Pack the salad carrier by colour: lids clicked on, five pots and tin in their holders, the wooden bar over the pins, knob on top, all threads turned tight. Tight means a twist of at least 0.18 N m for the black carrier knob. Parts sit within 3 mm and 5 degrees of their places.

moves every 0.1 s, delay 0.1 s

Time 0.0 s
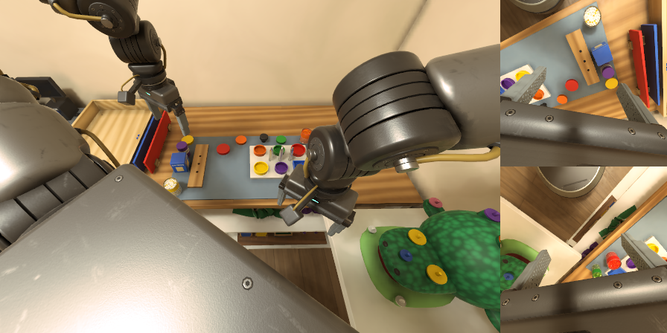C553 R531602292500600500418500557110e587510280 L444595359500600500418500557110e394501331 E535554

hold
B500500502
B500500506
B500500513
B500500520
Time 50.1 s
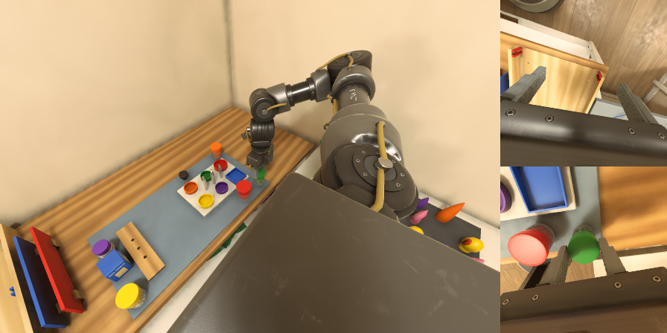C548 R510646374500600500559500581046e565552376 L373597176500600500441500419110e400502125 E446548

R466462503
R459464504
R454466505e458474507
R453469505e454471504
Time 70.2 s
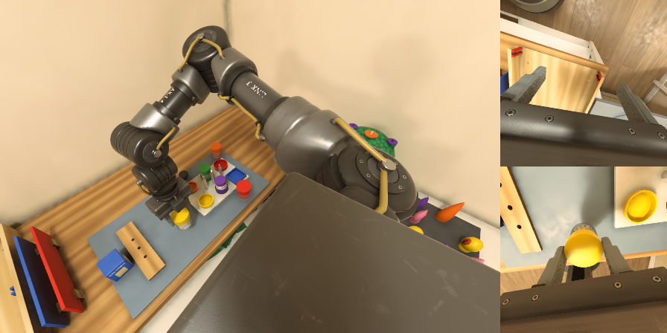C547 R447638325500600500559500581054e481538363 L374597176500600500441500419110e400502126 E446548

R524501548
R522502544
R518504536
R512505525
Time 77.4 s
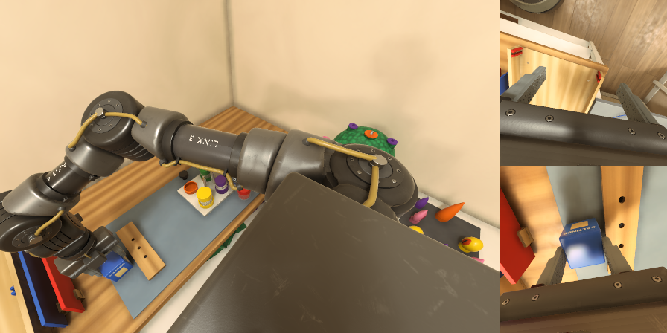C547 R401650292500600500561500579055e446552321 L374597176500600500441500419110e400502126 E446548

R513475513
R522471522
R531472532
R537477539499501500500e529477545
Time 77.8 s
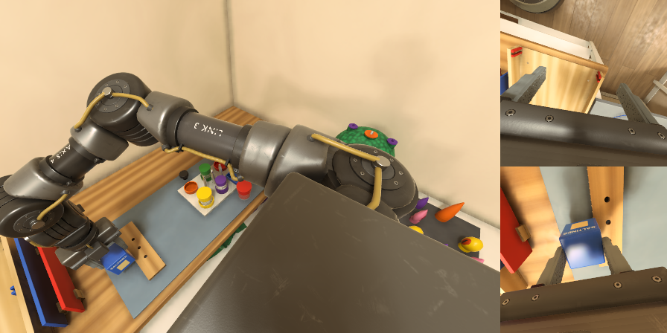C547 R404644295500600501561499579055e450545329 L374597176500600500441500419110e400502126 E446548

R540483542
R541486542
R541488541
R541489542500501499500
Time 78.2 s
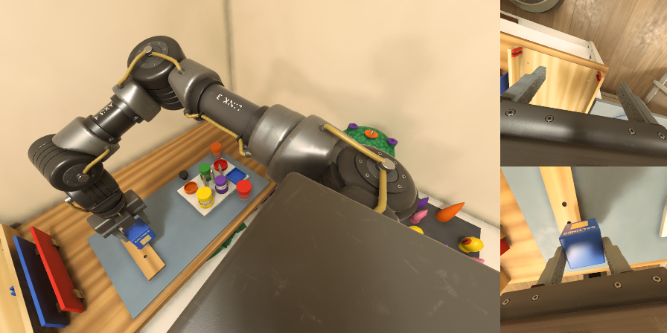C548 R418635310500600500562500578055e463538347 L374597176500600500441500419110e400502126 E446548

R541489542
R541489543e545488533
R541489542500501500500e547488530
R541489542e550489528
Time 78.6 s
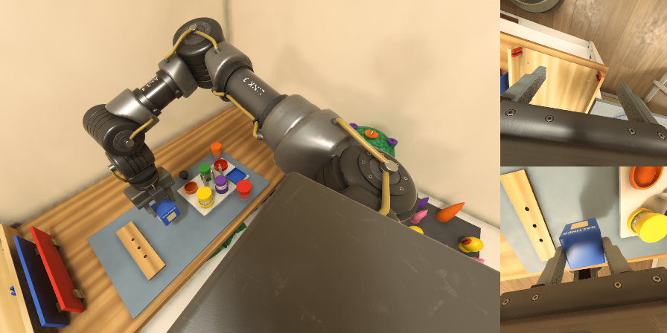C547 R436630329500600500563500578055e480534362 L374597176500600500441500419110e400502126 E446548

R541489542
R541490542
R541489542500501500500
R542489542
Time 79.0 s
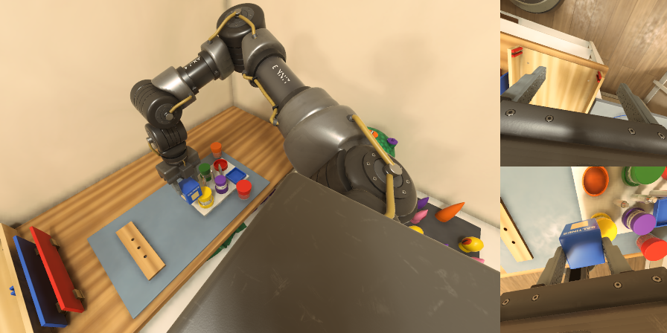C547 R452626345500600499563501577055e500530373 L374597176500600500441500419110e400502126 E446548

R541489542501501499500e553495512
R541491542501501499500e552497509
R541496542e551502507
R540503542500501500500e549508505
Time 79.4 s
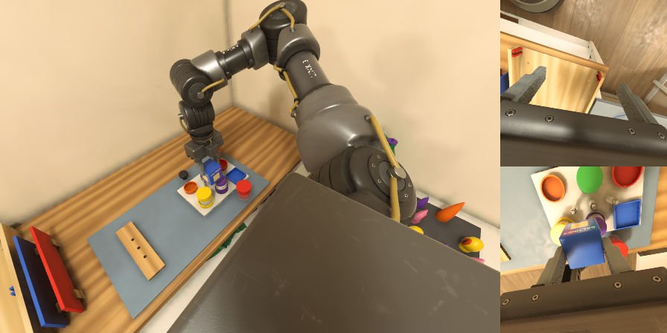C548 R469622362500600500564500576055e522529378 L373597176500600500441500419110e400502126 E446548

R537516538
R531528533500501500500
R521537522
R511538512
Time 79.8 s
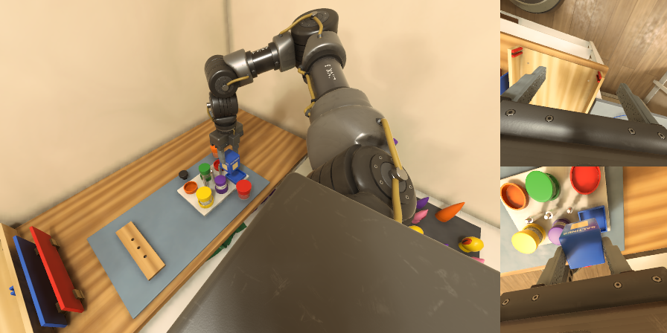C548 R483627377500600499565501576055e539534380 L373597176500600500441500419110e400502126 E446548

R503530504e500520503
R500519500e499516502
R500508499
hold
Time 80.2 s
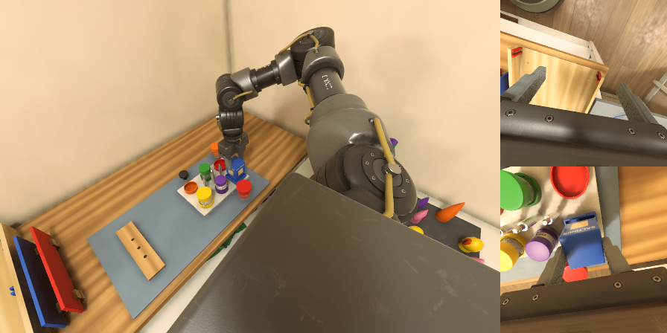C548 R486639380500600500565500576055e540542381 L374597176500600500441500419110e400502126 E446548

hold
hold
R499500500
R499501500
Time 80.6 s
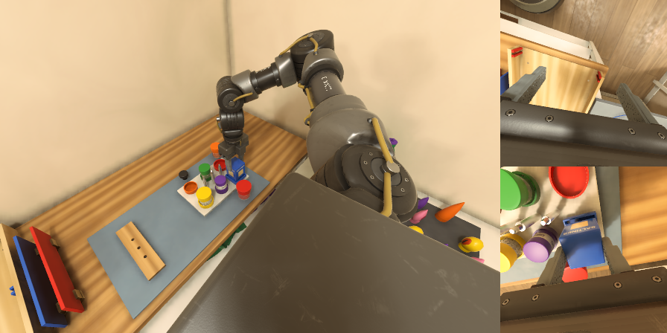C547 R486640380500600500565500576055e540543381 L374597176500600500441500419110e400502126 E446548

R499502500
R499503499
R499505499
R500506500
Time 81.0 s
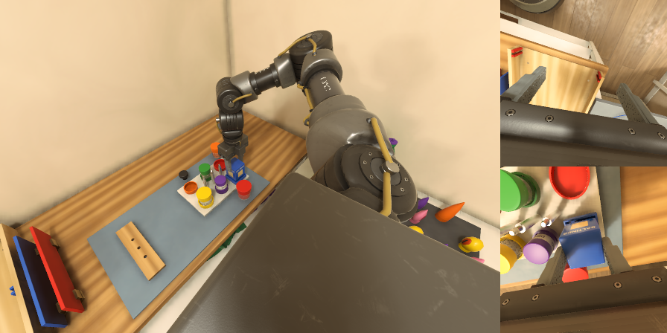C548 R486641380500600500565500576055e540543381 L374597176500600500441500419110e400502126 E446548

R500506500
R500506500
R500506500
R500506500
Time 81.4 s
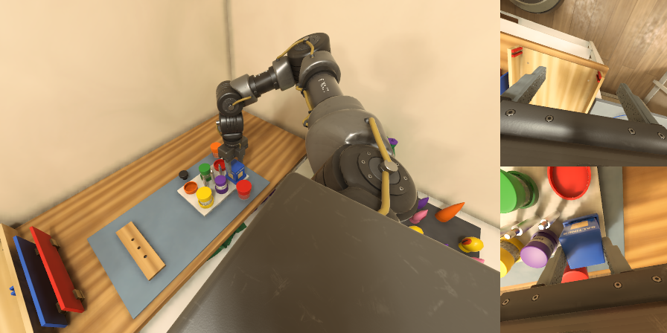C548 R486643380500600500565500576055e539545381 L374597176500600500441500419110e400502126 E446548

R500506500
R500506500
R500505500
hold
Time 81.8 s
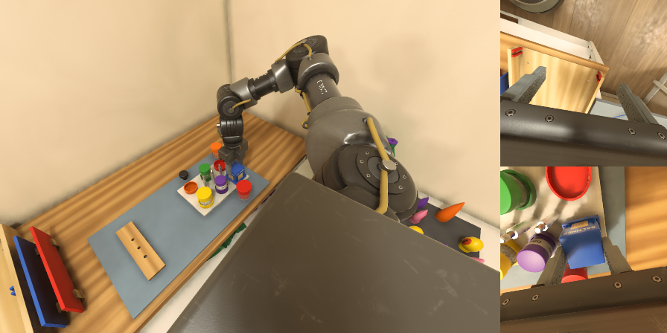C548 R486646380500600500565500576055e538546381 L374597176500600500441500419110e400502126 E446548

hold
hold
R501501500500500500510
hold
hold
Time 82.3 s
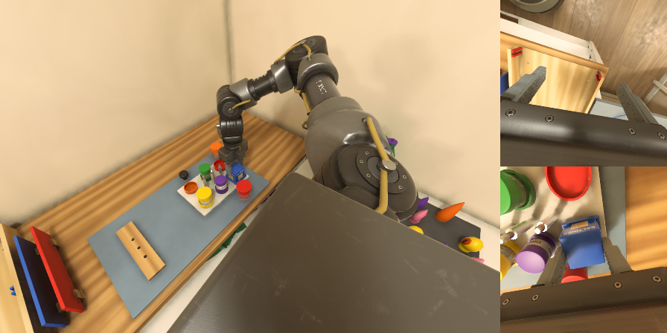C547 R486646380500600500565500576055e538546382 L374597176500600500441500419110e400502126 E446548

hold
hold
hold
R500493499
R500485498
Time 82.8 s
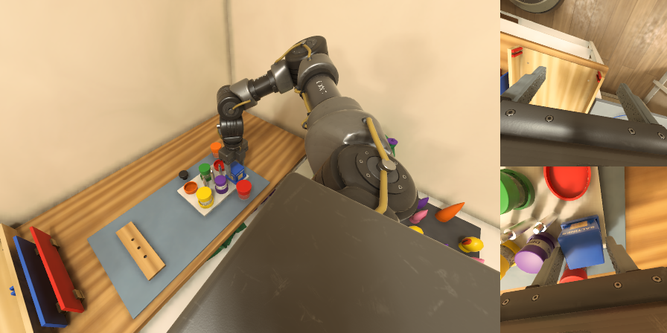C548 R486647380500600500565500576065e538546381 L374597176500600500441500419110e400502126 E446548

R503473493
R507468485500500500507
R513476470
R517491460
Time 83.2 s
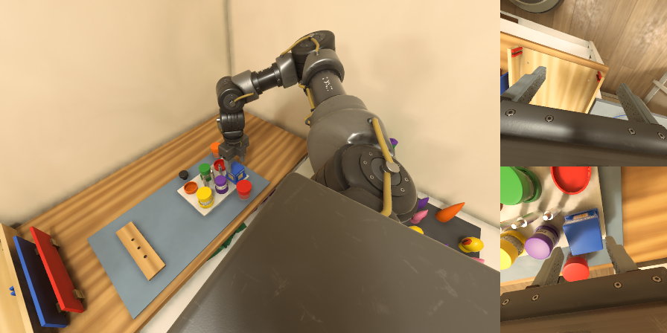C548 R487640378500600500565500576065e542543381 L374597176500600500441500419110e400502126 E446548

R518506459
R515513466
R510515477
R505512488
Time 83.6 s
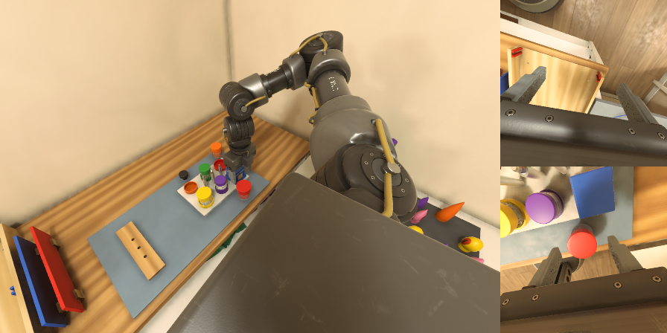C547 R493638362500600500565500576072e545544381 L374597176500600500441500419110e400502126 E446548

R502507495
hold
R500501500
hold
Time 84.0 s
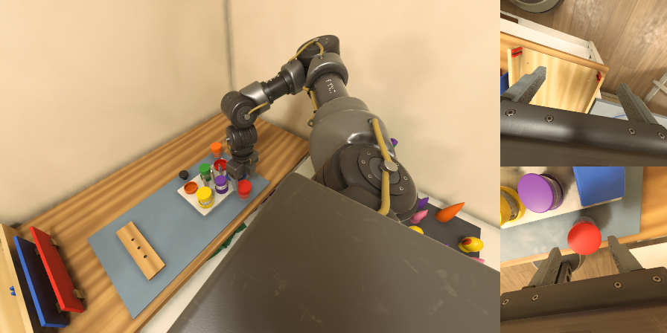C547 R495641359500600500565500576072e545546381 L374597176500600500441500419110e400502126 E446548

hold
R501507500
R501514500
R501519500
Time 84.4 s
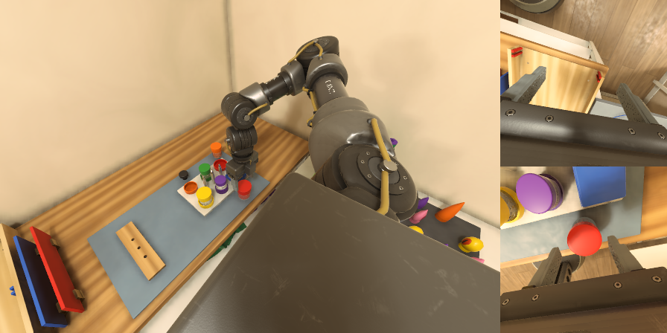C547 R495643359500600500565500576072e544546381 L374597176500600500441500419110e400502126 E446548

R499519501
R500515501
R500509500
R500504500
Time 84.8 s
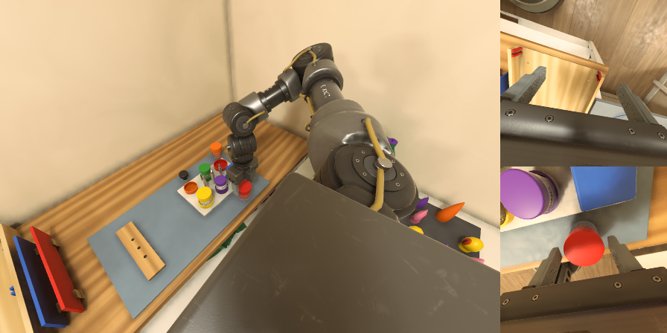C548 R495649359500600500565500576072e543550381 L374597176500600500441500419110e400502126 E446548

hold
hold
R500500500500500500473
hold
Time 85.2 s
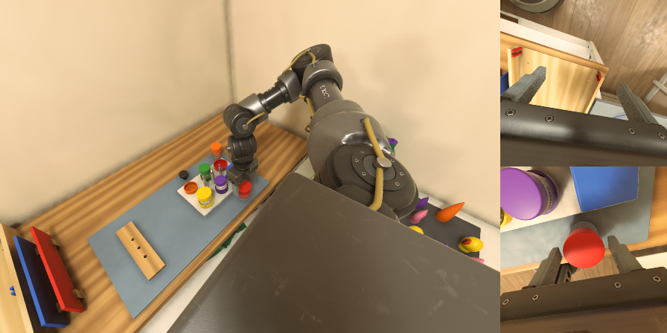C547 R495650359500600500565500576072e543551381 L374597176500600500441500419110e400502126 E446548

hold
hold
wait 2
R500493499
R500484499
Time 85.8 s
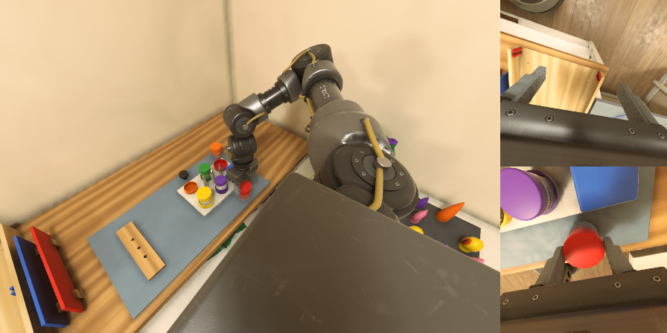C547 R495650359500600500565500576058e543551381 L374597176500600500441500419110e400502126 E446548

R500468500
R499456501e510476498
R496448506e507471496
R490449513
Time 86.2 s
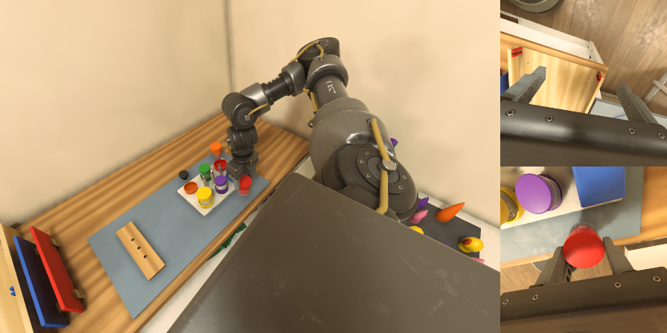C548 R495639359500600500565500576058e546545381 L374597176500600500441500419110e400502126 E446548

R480459526
R472473537e485480499
R467486545e475481499
R465493547e470485499
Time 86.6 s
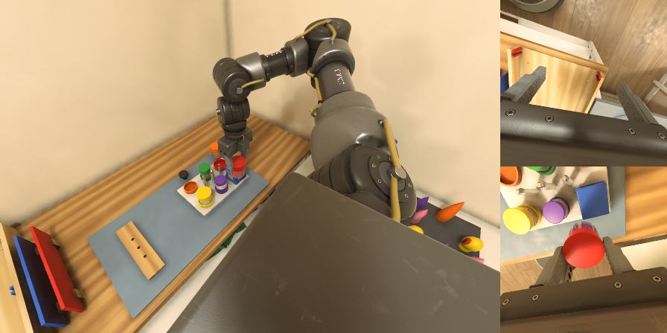C547 R488623368500600500565500576058e544536380 L373597176500600500441500419110e400502126 E446548

R464498548e465492499
R465503546
R471516540
R477530532
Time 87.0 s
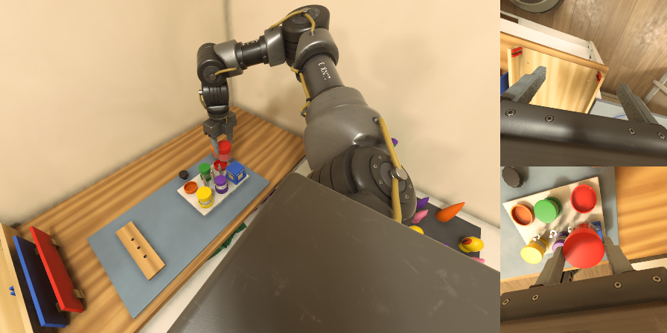C547 R474621387501600499565500576058e531532379 L374597176500600500441500419110e400502126 E446548

R487540519
R495540508
R500532501
R501520499
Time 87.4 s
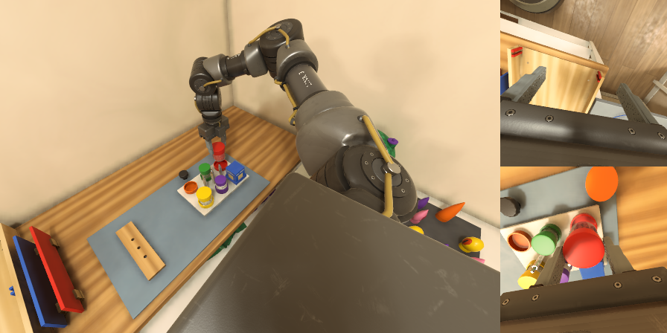C548 R468634395501600499565500576058e521539379 L374597176500600500441500419110e400502125 E446548

R501509499
hold
hold
hold
